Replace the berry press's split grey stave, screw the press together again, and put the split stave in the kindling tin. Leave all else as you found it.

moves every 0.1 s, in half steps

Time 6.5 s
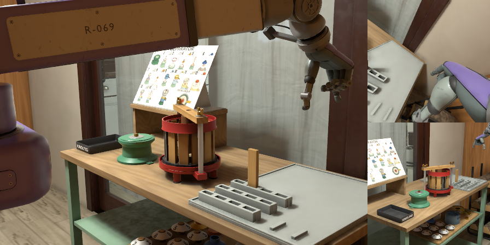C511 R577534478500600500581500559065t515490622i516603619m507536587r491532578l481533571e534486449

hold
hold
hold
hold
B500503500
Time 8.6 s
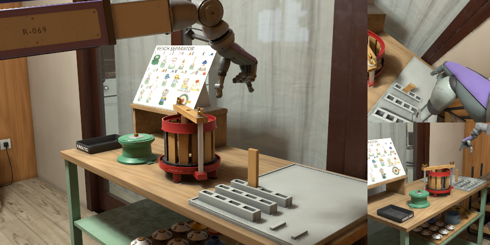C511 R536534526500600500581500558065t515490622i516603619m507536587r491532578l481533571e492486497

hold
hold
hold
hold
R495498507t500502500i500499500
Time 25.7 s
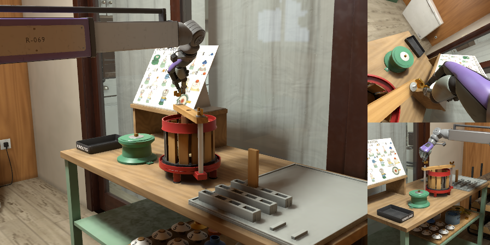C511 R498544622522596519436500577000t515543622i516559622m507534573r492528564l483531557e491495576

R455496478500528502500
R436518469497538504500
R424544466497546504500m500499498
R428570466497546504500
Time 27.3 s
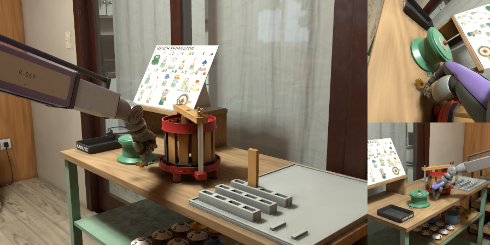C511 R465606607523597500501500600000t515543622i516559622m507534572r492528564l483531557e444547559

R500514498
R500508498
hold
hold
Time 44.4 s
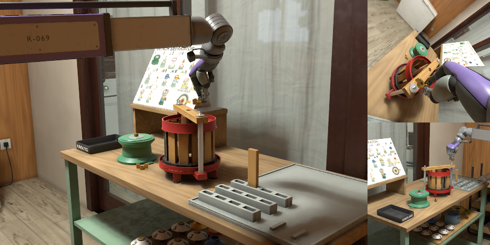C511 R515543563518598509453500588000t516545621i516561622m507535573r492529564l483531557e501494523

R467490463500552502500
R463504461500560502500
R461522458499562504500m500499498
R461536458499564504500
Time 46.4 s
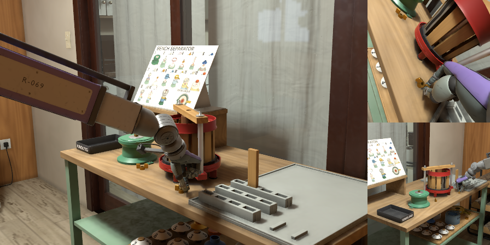C511 R501608547514599495536500593000t516545621i516561622m507534571r492529564l483531557e468548510

hold
Rt501507497i501493498r500500499
R498496500t500501500i500499500m500500501r500500501
Rt500499500i500501500m500500501r499500500
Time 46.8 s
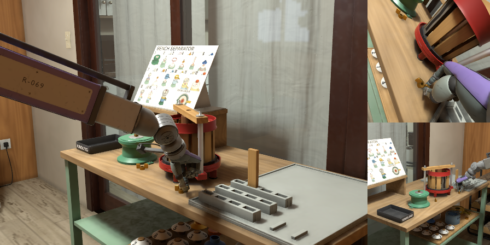C511 R500608547514599495536500593000t516544622i516562622m507534572r492529565l483531557e468547510

Rm500500499r500500499
R500498498t500499500i500501500m500500499r500500499
hold
Rt500495499i499505500m500500501r500500501l500500501
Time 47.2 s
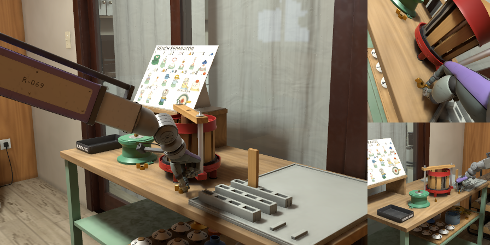C511 R501608547514599494536500593000t516543622i516563622m507534572r492529565l483531557e468547510

Rt500489500i500507500m500501503r500500503l500501504
Rt500488501m500500508r499502509l500500508
Ri500502501m500501506l500501510
R500494498t499495500m500500508r500501506l500501506
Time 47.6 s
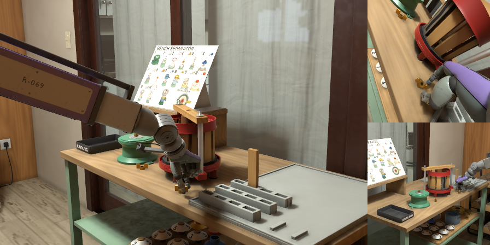C511 R501608547514599494536500593006t516531622i516570623m507534579r491530574l482531565e468547510

R500486498i499498500m499502507r500501504l500501504
R500466498i500497500m499501506r500501503
R500446498m500501503l500501502
R500422498i500498500m500501502l500501502
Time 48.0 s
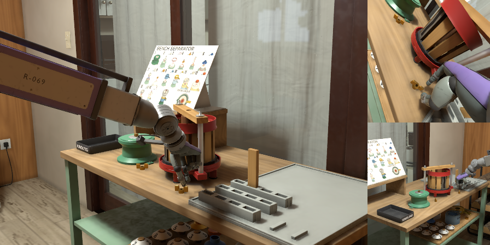C511 R501600547514599494536500593007t515529622i515567623m506536585r491531577l482532568e467542510

R500402500r500500501l500500503
R500392500l500500501
R498390500m500500501l500500501
R498388498
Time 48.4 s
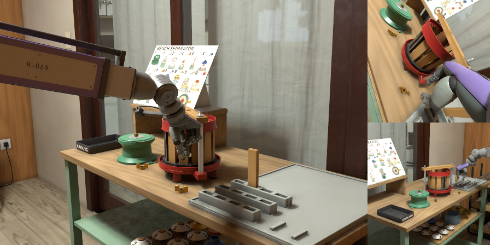C511 R500579547514599494536500593007t515529622i515566623m506536587r491531578l482532570e466526509

R500388498
R500388498
R500390498
R500406498
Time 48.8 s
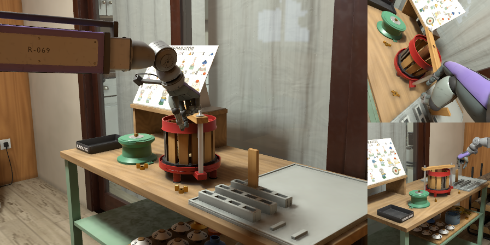C511 R500557547514599494536500593007t515529622i515566623m506536587r491531578l482532570e466508509

R500428498
R500460498
R500482498
hold
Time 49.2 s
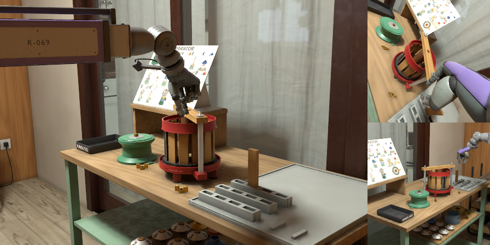C511 R501550547514599494536500593007t515529622i515566623m506536587r491531578l482532570e466500509

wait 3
Ri500501500
Rt500493502i501509501m499504508
Rt500480503i503522500m498520525
Rt500468502i506531498m499540533
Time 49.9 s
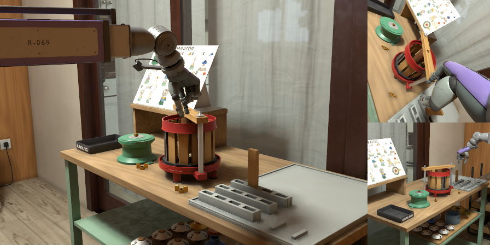C511 R501550547514599495536500593022t515522624i516576623m505542597r491531578l482532570e466500509

Rt500469498i505528495m501559526
Rt500479497i506517496m502544512
Rm502530502
hold
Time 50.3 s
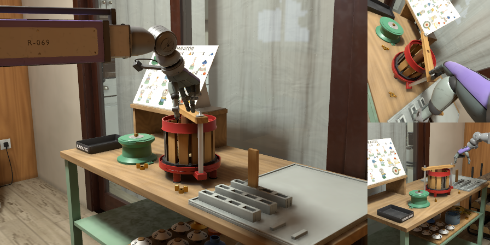C511 R501550547514599495536500593093t515491622i523603619m506599623r491531578l482532570e466500509

hold
R501490508500506500500t500503500i500498501m500496500
R501482520502512502500t500507500i500495502m500492500
R505472541503524504500t500510500i500492503m500489500
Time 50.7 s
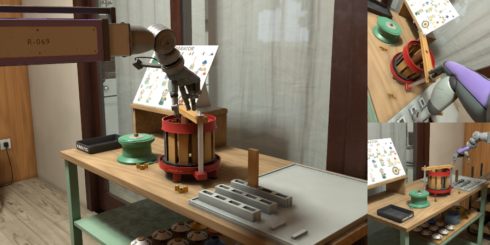C511 R501549549514599494539500592092t515494622i524601620m507600623r491531578l482532570e465499511

R506470557503534504500t500511500i500490503m500489500
R508474576503544504500t500511500i500490502m500489500
R507484584505548507500t500511500i500490501m500489499
R508494588507550507500t500510500i500489501m500496500
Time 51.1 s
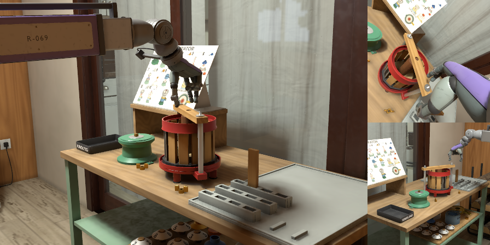C511 R502544563508599494563500578065t515507622i524589623m506586623r491531578l482532570e464495526

R508500588507552505500t500507500i500493500m500495500
R508502588507552505500t501500500m500497500r500500499
R509502586508552503500t501516498i499489500m500487498r500499496l501499498
R507506580508548503500t500496500i500499500m500499500r500500499l500500501
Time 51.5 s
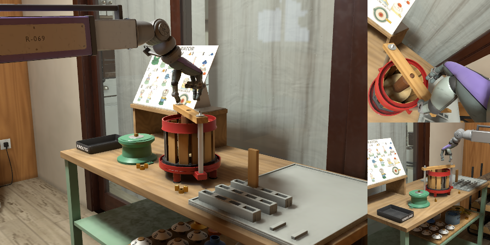C511 R503545580502600496586500551049t516515622i524580623m506579623r491531577l482532569e464495546

R505510569508542503500t499498500
R503518551506532503500t499495501r500500501
R504522531504520501500
R503520510t500501500
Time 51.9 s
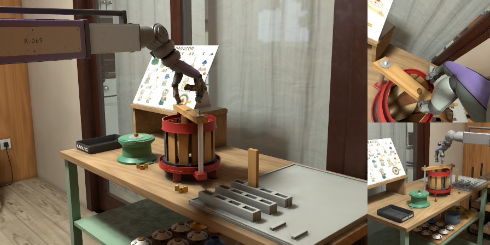C511 R504548592500600499595500530052t515514622i524581623m506581623r491531578l481532570e463498560

R500514502
hold
hold
hold
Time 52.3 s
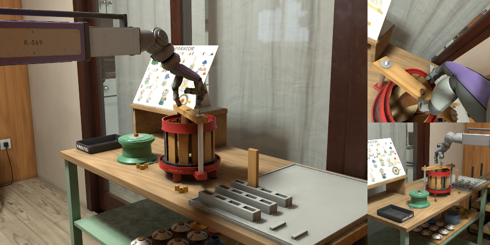C511 R504551593500600500595500530051t515514622i524581623m506581623r491531578l481532570e463500561

R501506496
R501514496
R501524496
R501526496
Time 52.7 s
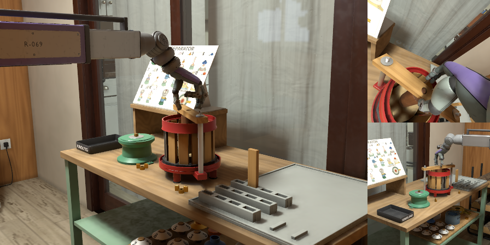C511 R504554592500600500595500530051t515514622i524581623m506581623r491531578l481532570e463502561

R501526496
R501520496
R501510496
hold
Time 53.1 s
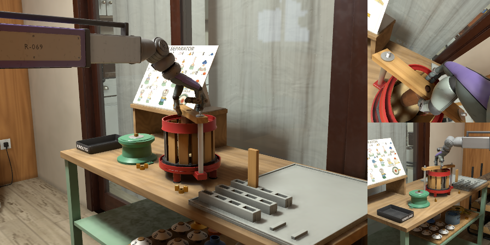C511 R505558592500600500595500530051t515514622i524581623m506581623r491531578l481532570e463506560

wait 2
Rt500503500i500496500m500496500
Rt500504500i500495500m500495500
Rt500504500i500495500m500495500
Ri500495500m500495500
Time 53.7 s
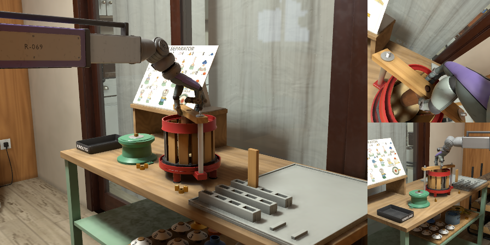C511 R504558592500600500595500530044t515518622i524576623m506576623r491531578l481532570e463506560

Ri500495500m500495500
Rt500502500i500495500m500495500
Rt500503500i500495500m500495500
Rt500505500i500495500m500495500
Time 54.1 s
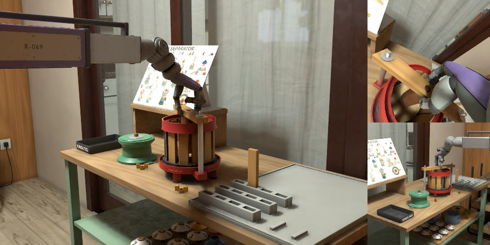C511 R505558592500600500595500530036t515520622i524570623m506570623r491531578l481532570e463506560

Rt500505500i500495500m500494500
Rt500506499i500498500m500497499l501500500
Rt501518495i499492498m499492497r500499496l501500497
Rt503529490i498487497m499487494l502499496
Rt503531488i498485496m499485494r500499496
Rt503531488i498483496m499483493r500499496l502500496
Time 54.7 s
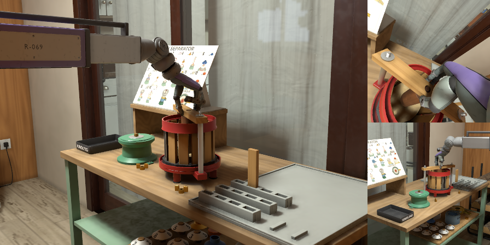C511 R504558592500600500595500530030t515523622i524568623m506568623r492530575l483531567e463506560

Rr500499496l502500496
Rr500499496l501499496
Rr500499496l501499496
hold
